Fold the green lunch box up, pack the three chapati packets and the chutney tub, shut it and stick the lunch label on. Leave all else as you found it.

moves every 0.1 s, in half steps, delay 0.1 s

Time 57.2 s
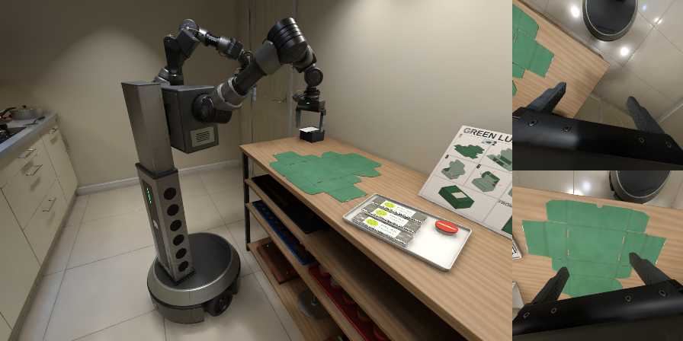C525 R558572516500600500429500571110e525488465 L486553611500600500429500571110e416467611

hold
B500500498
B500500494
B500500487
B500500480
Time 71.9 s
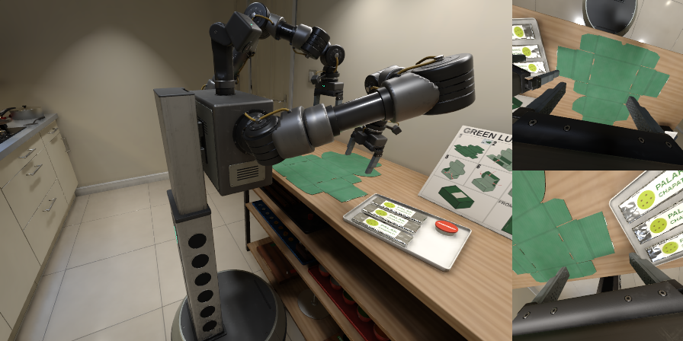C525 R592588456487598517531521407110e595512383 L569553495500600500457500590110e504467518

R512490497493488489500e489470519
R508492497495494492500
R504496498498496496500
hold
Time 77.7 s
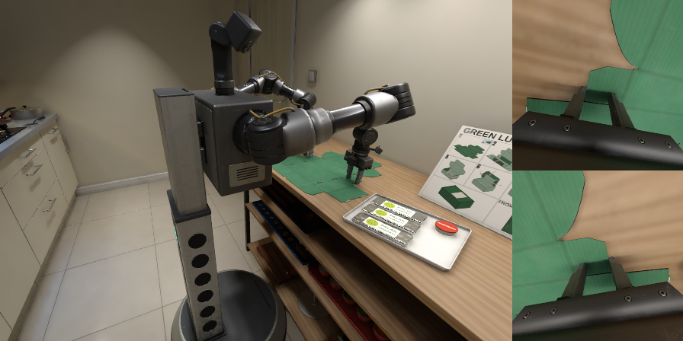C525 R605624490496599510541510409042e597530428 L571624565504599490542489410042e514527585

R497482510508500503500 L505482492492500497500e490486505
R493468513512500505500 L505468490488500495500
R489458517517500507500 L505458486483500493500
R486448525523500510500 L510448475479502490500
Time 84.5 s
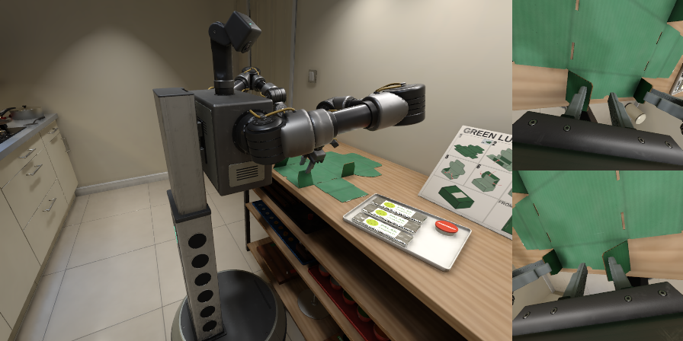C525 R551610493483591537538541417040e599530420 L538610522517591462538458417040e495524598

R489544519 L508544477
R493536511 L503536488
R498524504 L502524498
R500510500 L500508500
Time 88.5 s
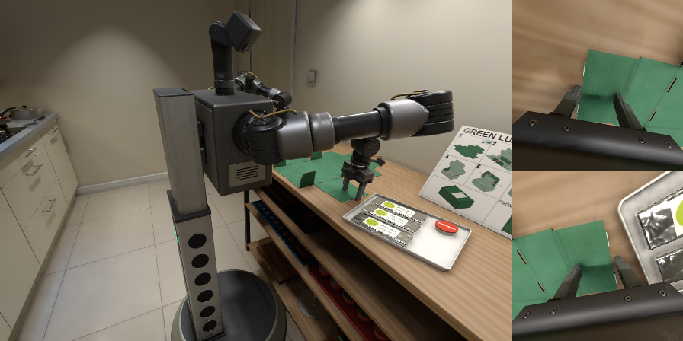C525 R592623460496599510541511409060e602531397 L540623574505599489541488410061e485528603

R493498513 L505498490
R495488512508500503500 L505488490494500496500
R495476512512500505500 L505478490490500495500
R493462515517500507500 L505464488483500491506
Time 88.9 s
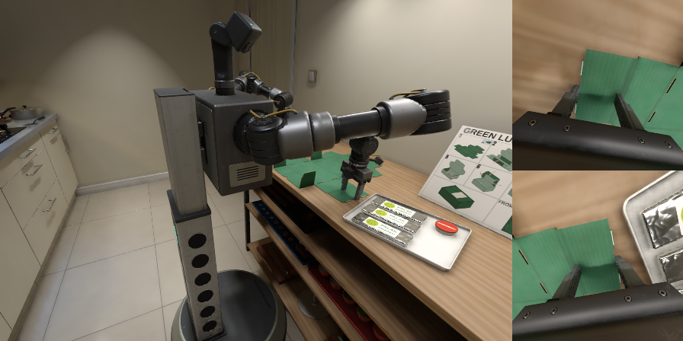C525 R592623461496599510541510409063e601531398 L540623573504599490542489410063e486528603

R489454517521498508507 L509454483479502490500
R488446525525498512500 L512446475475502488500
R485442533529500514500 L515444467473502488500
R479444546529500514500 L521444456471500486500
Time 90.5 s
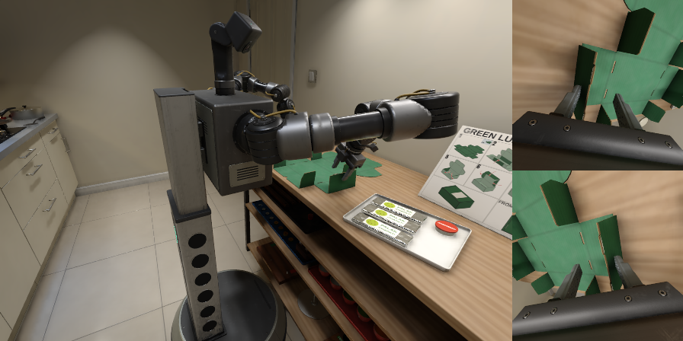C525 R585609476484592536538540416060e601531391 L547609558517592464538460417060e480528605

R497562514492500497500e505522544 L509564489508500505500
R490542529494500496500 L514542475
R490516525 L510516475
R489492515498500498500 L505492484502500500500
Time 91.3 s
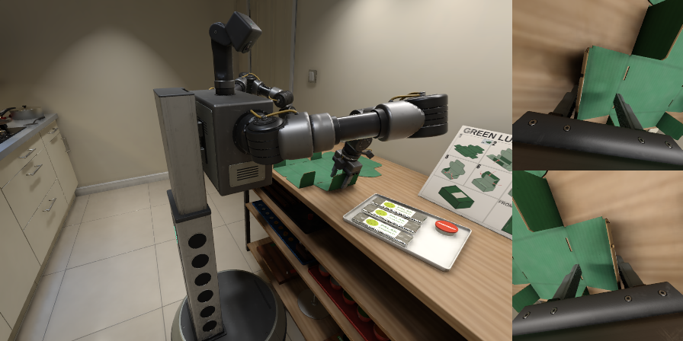C525 R584617477488596526539529413062e602532401 L548617556512596473540471413061e488529602

R478436548471500486500 L522438452529500514500
R483428535479500492500 L515428465521502508500
R495422512 L505420490e504436470
R502412496 L498412502e473434486
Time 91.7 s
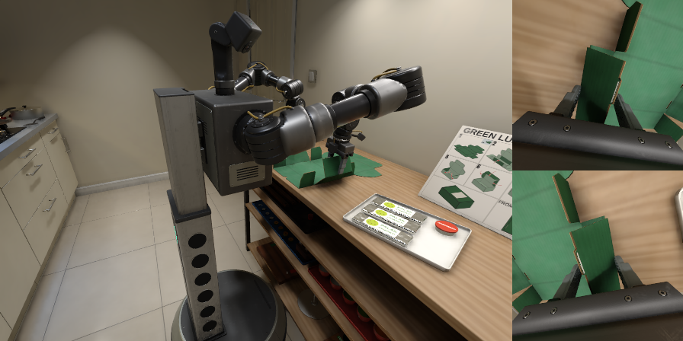C525 R581605484496599509541510409061e596518420 L551605550504599491541490410060e502515591

R498414496 L498414500e473440486
R498442498 L498444498
L500478500
hold
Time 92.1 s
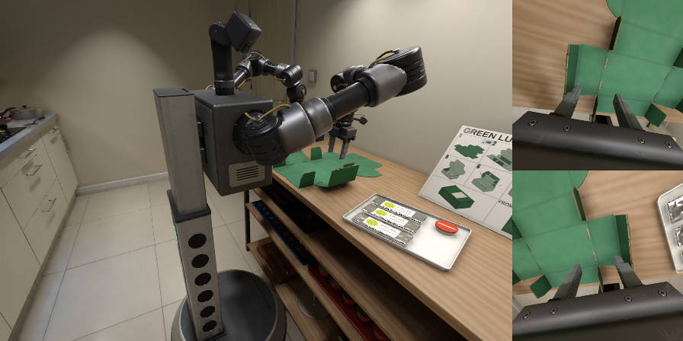C525 R581590484496599510541510409060e593508418 L551589550505599491541490409059e497504588

L502502502
hold
hold
R482504497498524500530e492486505 L510508477500474502540
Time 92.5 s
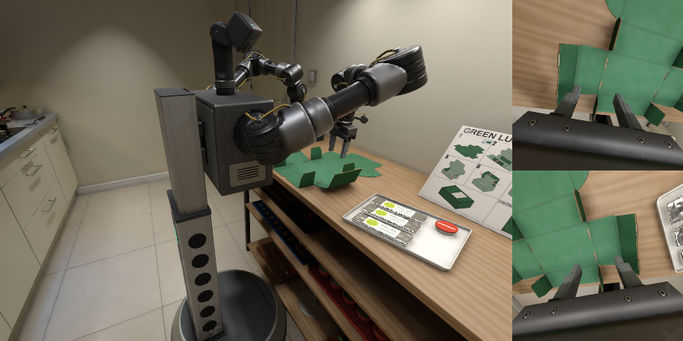C525 R582590484496599509541510409060e593508418 L551589550504599490541489409059e497504588

R468510496496548500500e489480511 L523520454500448504540
R458514495496562500500e489486517 L531528439502434506540
R457514493496564502500 L531526437502432504533
R457514493496564502500 L531526437502432504500
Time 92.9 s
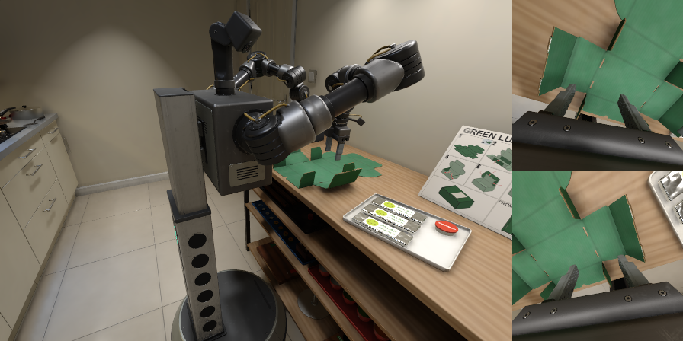C525 R576591484498600508516508402080e591505420 L554592543504600492564491424085e504506584

R456514495496564502500 L529524440502432504500
R456514495496564500500 L529526440502432504500
R456514495496566502500 L527528440500432504500
R456514495496566502500e490498529 L528534444500432504500e554524450
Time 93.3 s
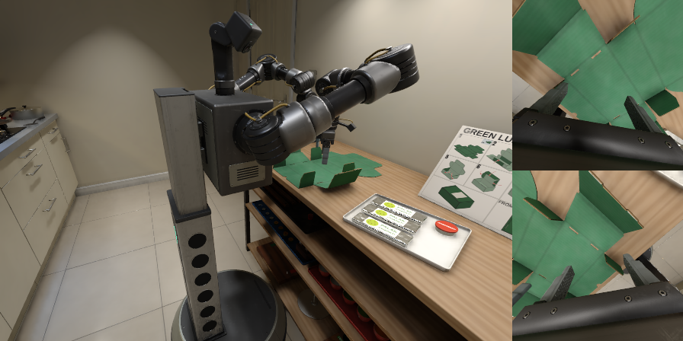C525 R568594482500600506473506404090e591507424 L560597531504600496592495461103e516509575

R455514493496564502500e480480532 L525544454502434504500e548530452
R455514493494564502500e478478532 L517558467502432504500e543544465
R457516491494564502500e484494529 L513566481500432504500e536554477
R461522489494566502500e494510527 L509570491500436504500
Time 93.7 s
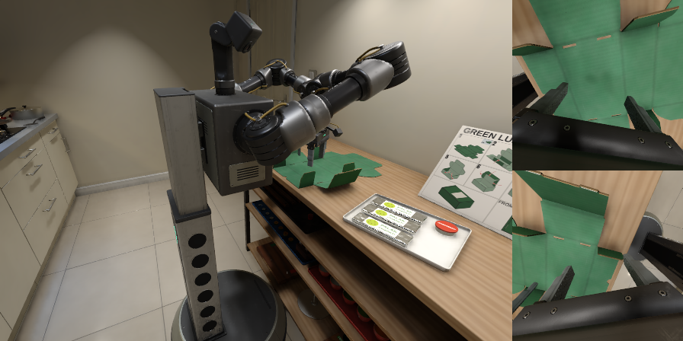C525 R559597481501600503435503424090e588505430 L565606522502600499600498505103e526516566

R469528486496562502500 L508570495500446504500
R481534485498544502500 L506560496502466502500
R491540489500524500500 L504548498
R497544492 L502540498
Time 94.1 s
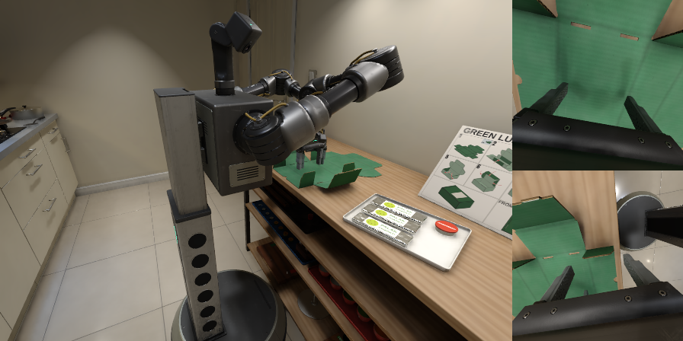C525 R553603479500600500410500457090e588510435 L567620520500600500591500542103e532528564

R500546496500502500500 L500538500
R500546500 L500526500
R500546500
R504540502
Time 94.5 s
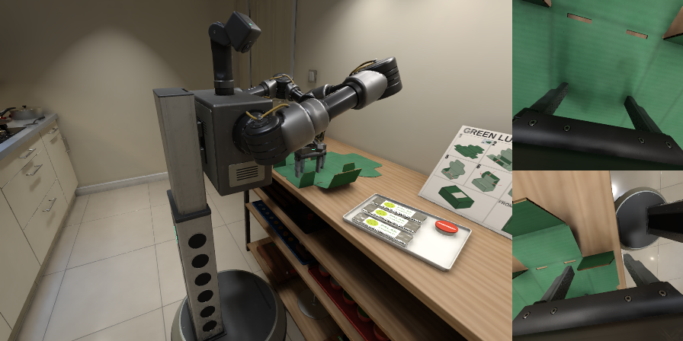C525 R552612478501600500409501459090e590517437 L567624520500600500591500542103e532530563

R506530504
R517514507
R525502510
R527488512
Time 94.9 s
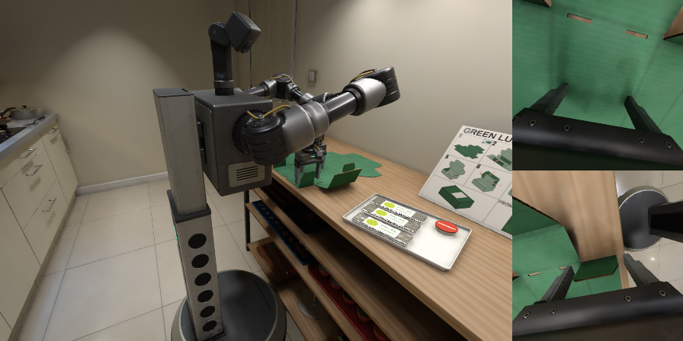C525 R553617478501600500409501459090e590521438 L567624520500600500591500542103e532530563

R521478510
R525468512e493466489
R531466514e495464484
R544466519e497472484
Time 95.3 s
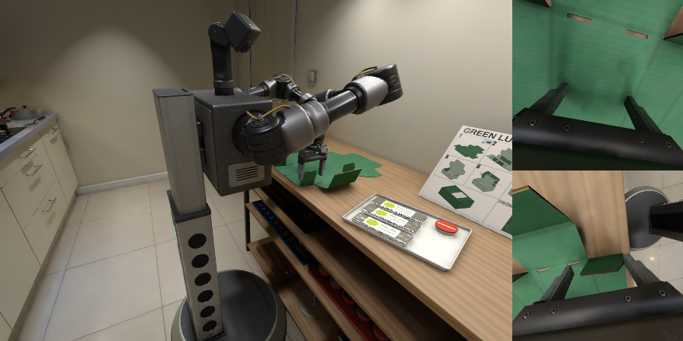C525 R557613480500600500409500458092e590518436 L567624520500600500591500542103e532530563

R552470524
R562478527500502498500
R564488529
R566498529
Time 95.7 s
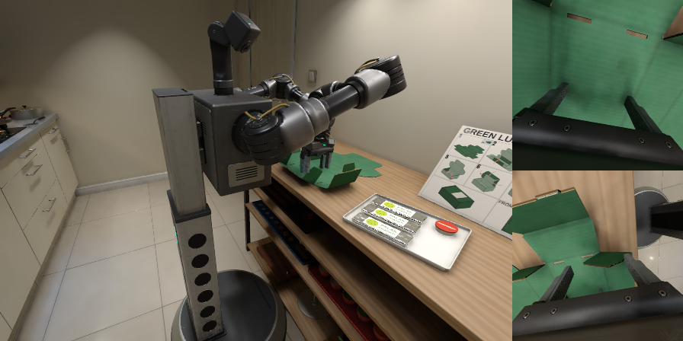C525 R564606483499600499409499459092e590513433 L567624520500600500591500542103e532530563

R564510527 L500514500
R560520525 L500474500
R552526522 L500426500e484440501
R533526513 L498384500e471396494
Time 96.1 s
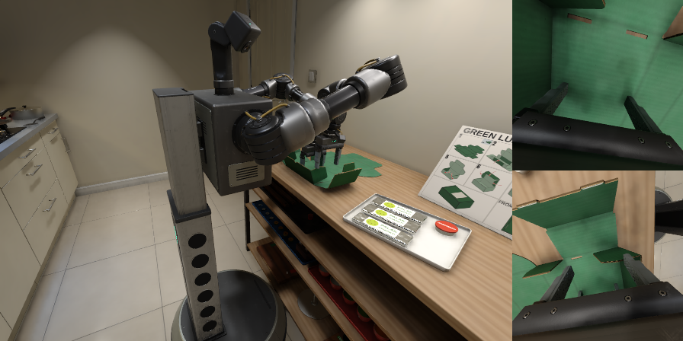C525 R575605488498600499409498459090e590514433 L567623520500600500591500542103e532530563

L488378495e467392491
L465398485e466416499
R500514498 L446432474e472448506
L442490474e489486507
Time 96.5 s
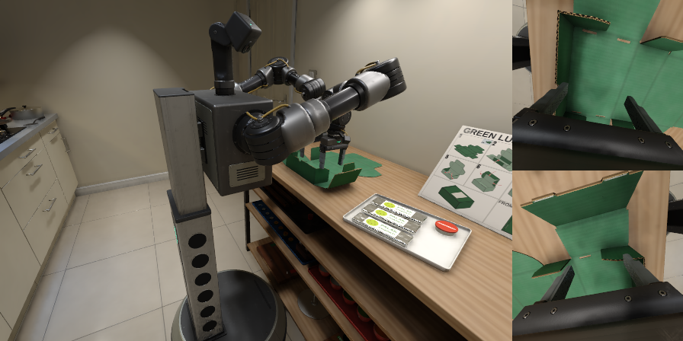C525 R580606490498600499409498459089e590515434 L564601519501600500591499541103e526511563

L452540478
L477580490
L502596500
L521598508
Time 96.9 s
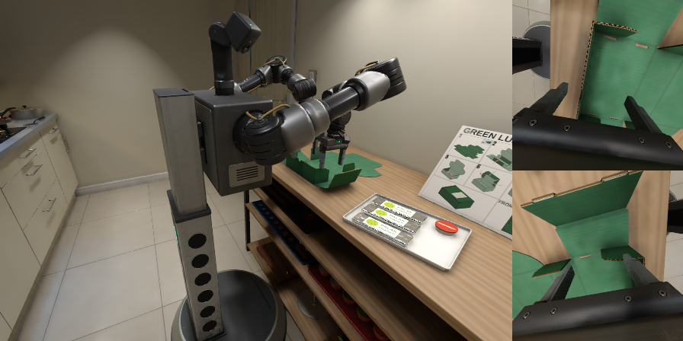C525 R580606490498600499409498459089e590515434 L555605515501600500591499541103e527513564

L525590512
L519572509e516550499
L510554505e512534495
L504528502
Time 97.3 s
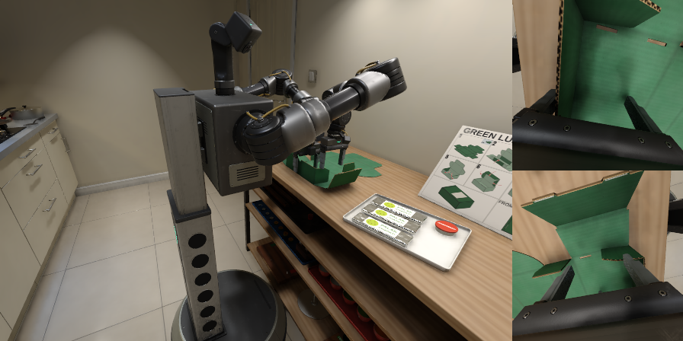C525 R580606490498600499409498459089e590515434 L559623516500600500591500541103e531526564

L502520500
hold
hold
hold
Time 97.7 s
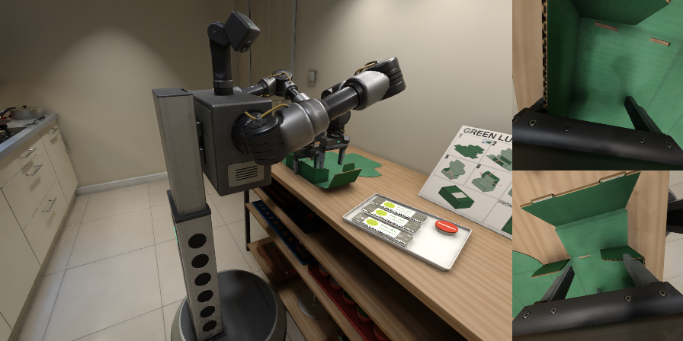C525 R579606490499600499409499459089e590515434 L559624516502600501591498542103e532527563

hold
R517486507
R537462515
R569462531e483470511
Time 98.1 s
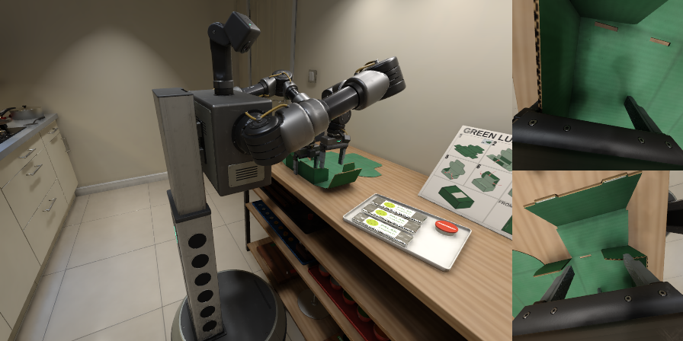C525 R581604490499600499409499459090e590515434 L559624516502600501591498542103e532527563

R589482541
R602500548
R598514545
R571546531
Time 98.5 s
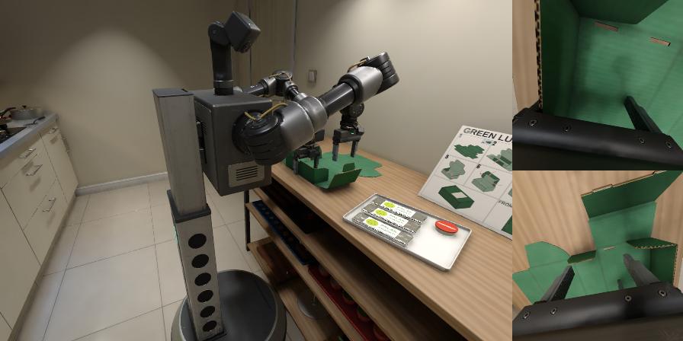C525 R597600498500600499409500459090e587512439 L559624516502600501591498542103e532527563

R541578517
R515586507
R502570502
R490540495
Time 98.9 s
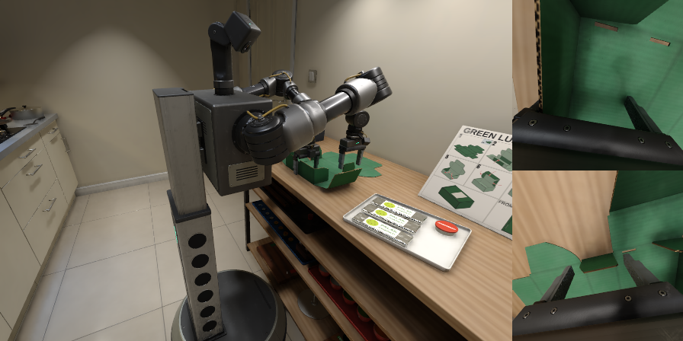C525 R604613501500600499409500459090e587522445 L559624516502600501591498542103e532527563

R481516491
R481492491
R483480491e499472486
R477472490e499470484
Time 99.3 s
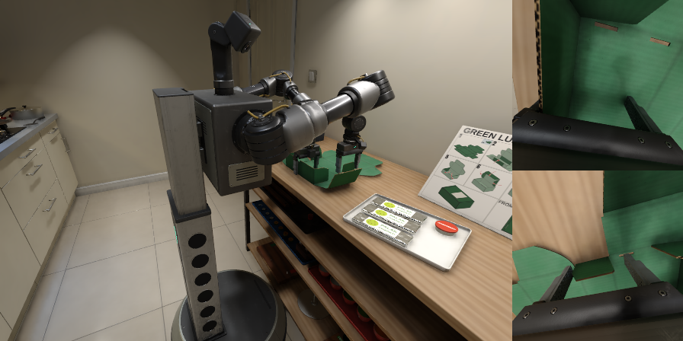C525 R601614500501600500409501459092e589524443 L559624516502600501591498542103e532527563

R469468486e499470482
R461468483
R452470478
R446478474
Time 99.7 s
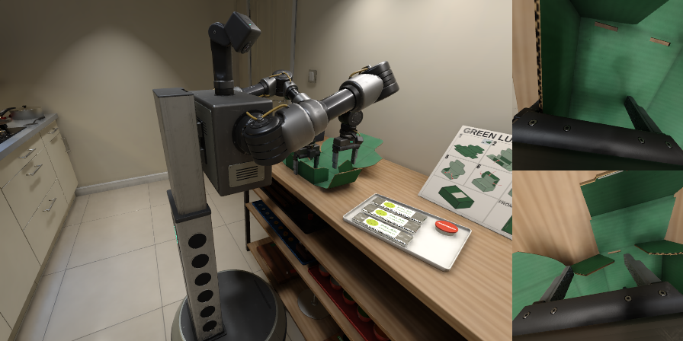C525 R595608497502600500409502459092e589518440 L559624516502600501591498542103e532527563

R442488472
R442500472
R442510474
R452518478
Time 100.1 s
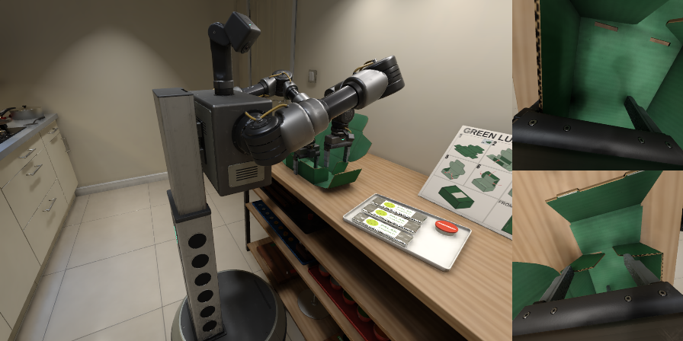C525 R584604492503600501409503459091e589514435 L559624516502600501591498542103e532527563

R463522483
R477524488e502506502
R486528495498498504484
R492530501
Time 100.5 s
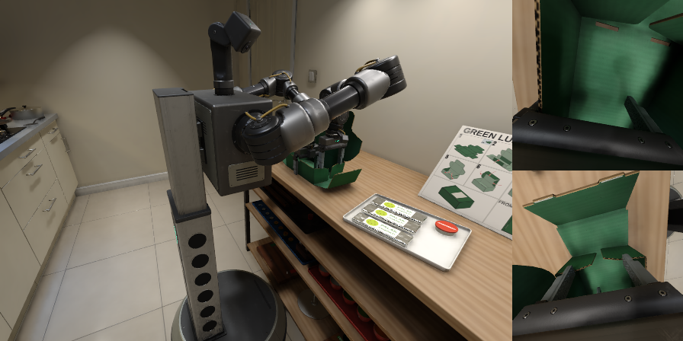C525 R579605490502600501409502460087e590514433 L559624516502600501591498541104e532527563

R498528506 L502510500
R503524510 L502472500
R503524510 L502424502
L502384504
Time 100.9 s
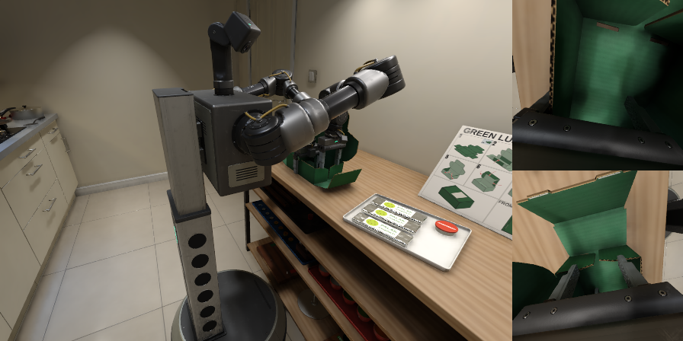C525 R578606490501600500409501459070e590514434 L559621516501600501591499541103e532526563

L500378506
L494402521e459426515
L487428541
L482450556498508498500
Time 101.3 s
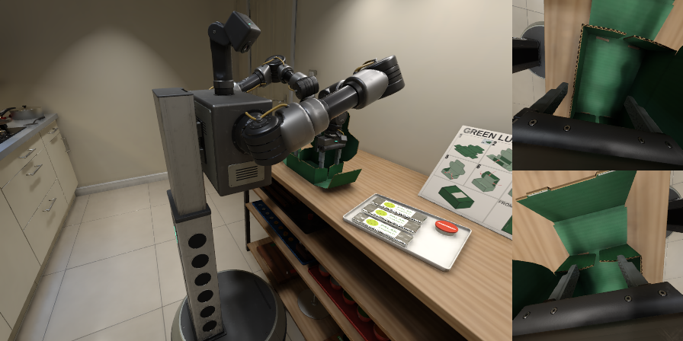C525 R577606491501600501409501459071e589514435 L557598520501600501591499541103e523508567

L481462564496518494500
L483474568493534487500
L487486571490546479500
L488492573490554473500
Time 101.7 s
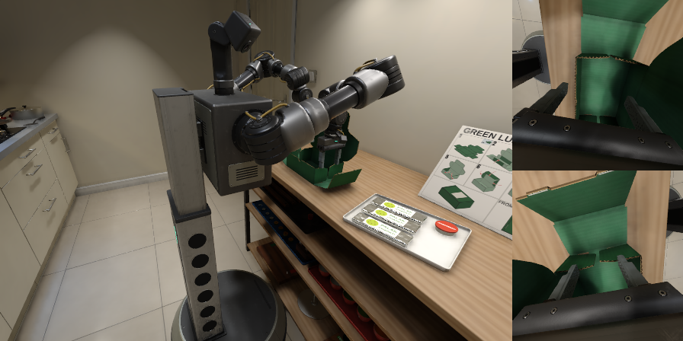C525 R577606491501600501409501458070e590514435 L553592531507600497596494527103e513506576

L488496573490556473500
L486496573490558473500e388532583
L488498573490558473500
L486496573490558473500
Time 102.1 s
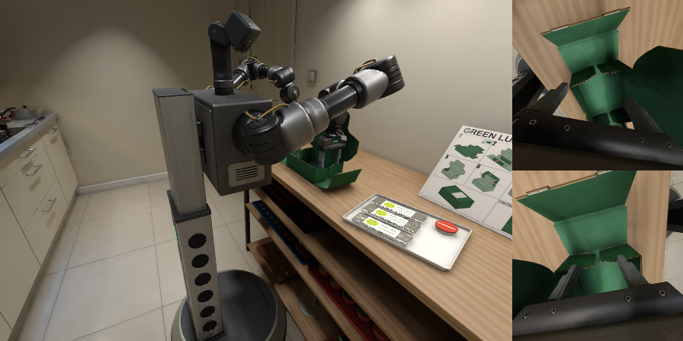C525 R577606491501600501409502458070e590514435 L550590544522596484597476490103e493511594

L485498571490558473500
L483500570490556473500
L485506567490558473500
R504524498 L488528551490558473500
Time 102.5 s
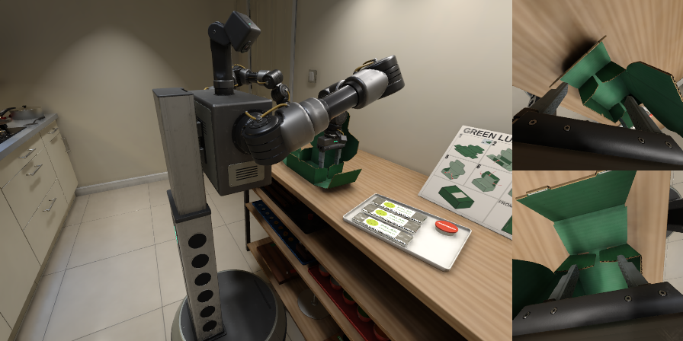C525 R577606491501600501409502458071e590514435 L546590558530590467580458458103e472520605

L494552531490558473500
L502570502490558473500e489544511
L511572481490554473500e514540503
L517570467492544479500
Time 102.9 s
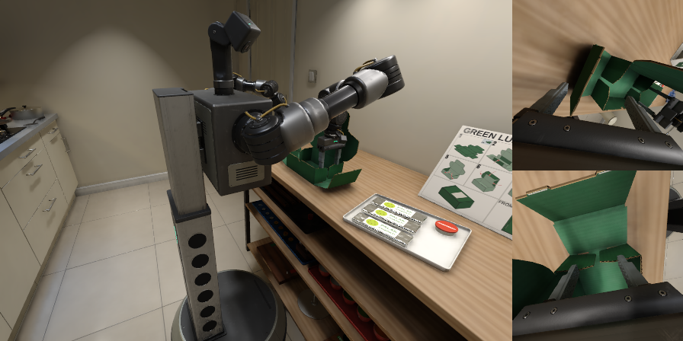C525 R577606491501600501409502458070e590514435 L545599562529581449549441435103e463530609

L519564460495528486500
L519550464498514494500
L516538471
L511520485
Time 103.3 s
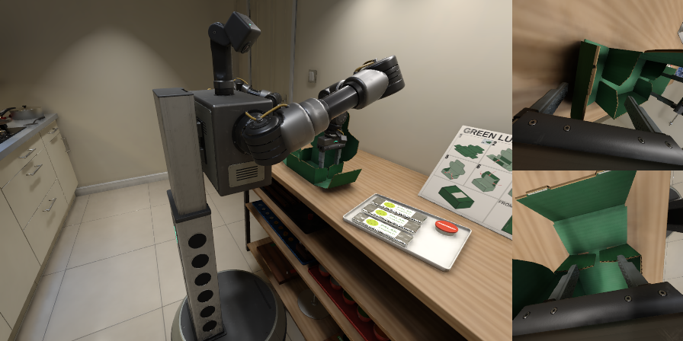C525 R577606491501600501409501458070e590514435 L548610555526577441532436430103e469537609

hold
hold
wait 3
L508504503
L510506505
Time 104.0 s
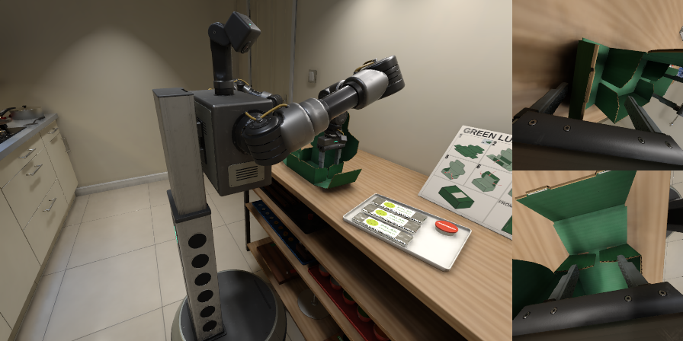C525 R577606491501600501409501458070e590514435 L548612554527577442532436430103e471538609

hold
hold
hold
L511494489
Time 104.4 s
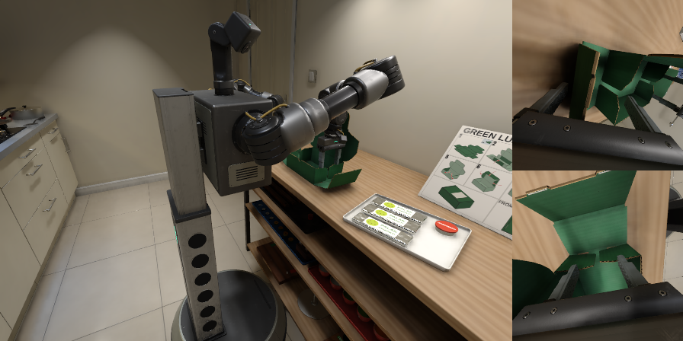C525 R577606491501600501409501458070e590514435 L549612554527577442532436430103e472538609

L518484479500502500500
L520468472496502498500
L518458473492502497500
L518452469490500497500
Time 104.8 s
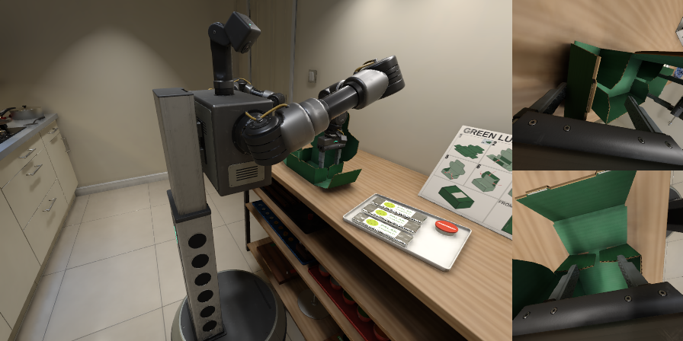C525 R577606491501600501409501458070e590514435 L551608550527576440531435431103e474537608

L521454462490500495500
L523462458488500495500
L525470456483500493500
L523480456481500493500e508510499
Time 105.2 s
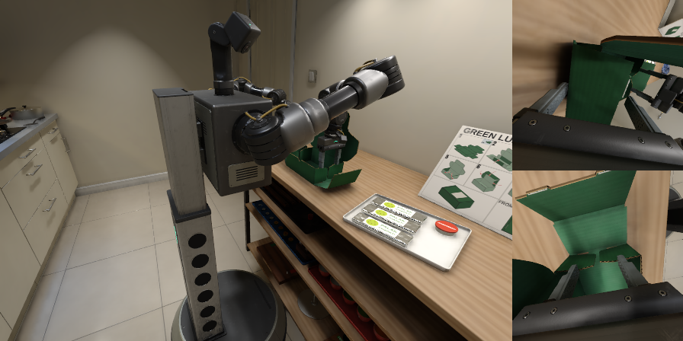C525 R577606491501600501409501458070e590514435 L555599543529570435529429436104e475536608

L519492462483500491474
L509508483491492489500
L498520504499482484460
L491526517505480486460
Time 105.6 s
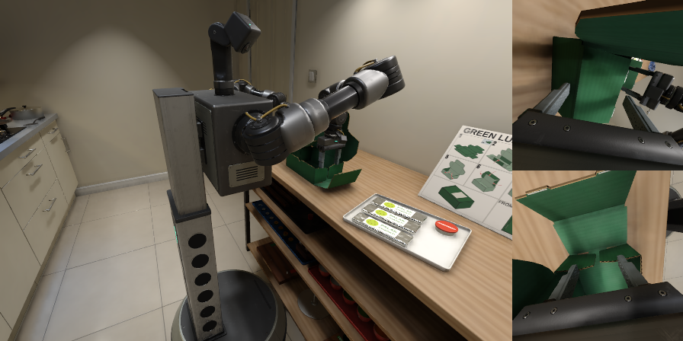C525 R577606491501600501409501458070e590514435 L557598538536563431526422442090e475539608

L493526515511482489467
L500522506522486496500
L506514498530488502500
L512510495539490505500
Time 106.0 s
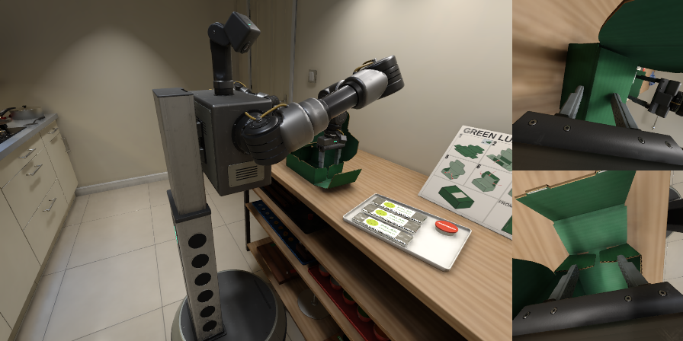C525 R577606491501600501409501458071e590514435 L555602540547567442528427438051e469541610

L514512495541490507500
L516512497543490507500
L518514499542492505500
L520516500542492501500e587448457
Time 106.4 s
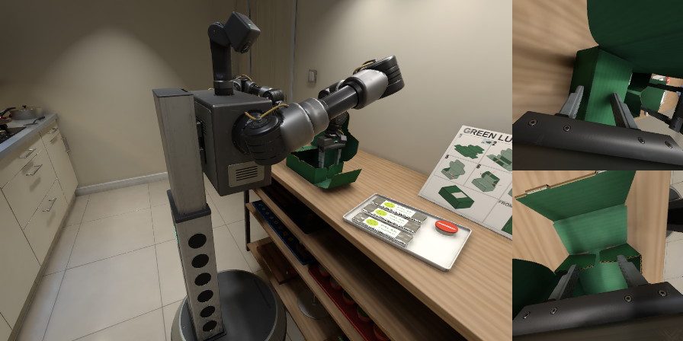C525 R577606491501600501409501459070e590514435 L556604540547582466535448422050e480533606

L520520502542492499497e590452449
L520524504540492499500e594458441
L520530504540494501491
L523532508540496501500
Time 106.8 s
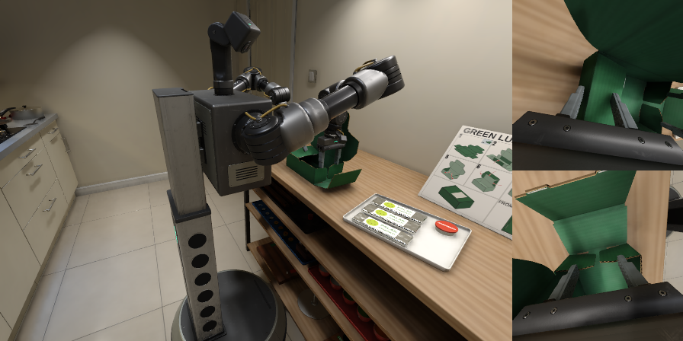C525 R577606491501600501409501459071e590514435 L559607540548587492539471413045e496523597

L521534508538498501487
L517534515538498499500
L515532517532500498490
L512528519522500498490
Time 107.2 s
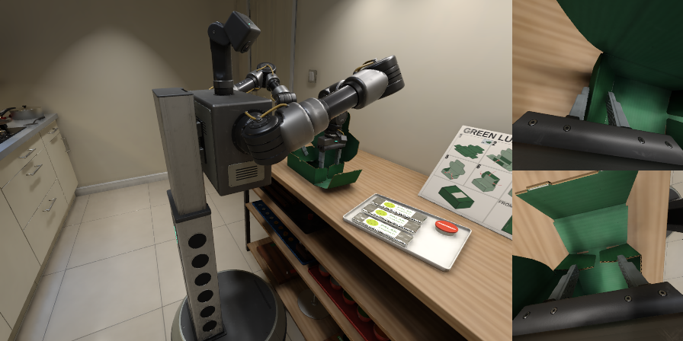C525 R578606491501600501409501459071e590514435 L561612543548586516541494409027e513519583

L508524519510500499490
L504524522
L504522522500498500488
hold
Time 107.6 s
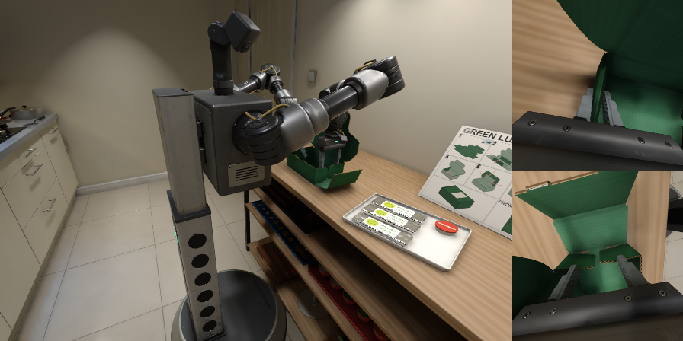C525 R578606491501600501409501459071e590514435 L561615544549585520540499408015e518520579

R502524500 L503510514
hold
L503512514
L503520512
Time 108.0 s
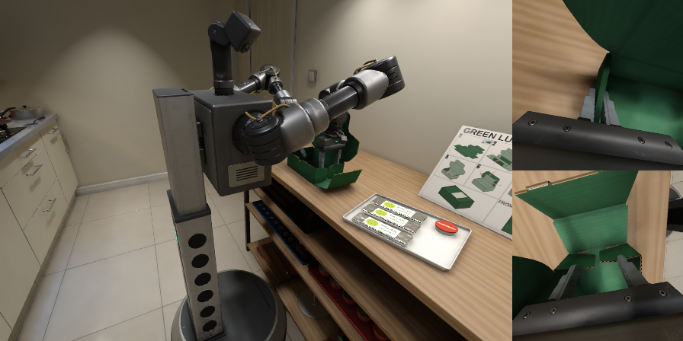C525 R578606491501600501409501459071e590514435 L561615545549585520540499408011e517521580

L503530512
L501538512
L501542512
L503540512
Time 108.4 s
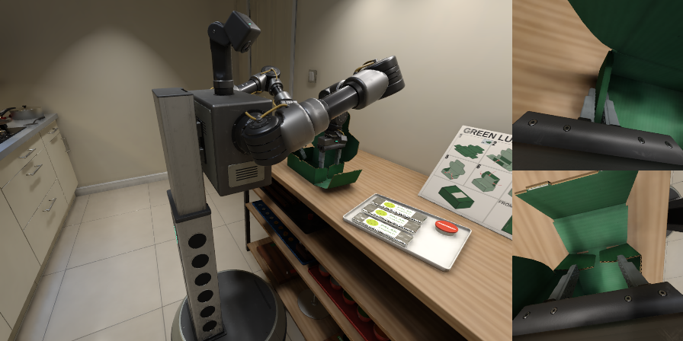C525 R578606491501600501409501459071e590514435 L561617545548585521541499409010e518523580

hold
R504524500 L505530512
hold
hold
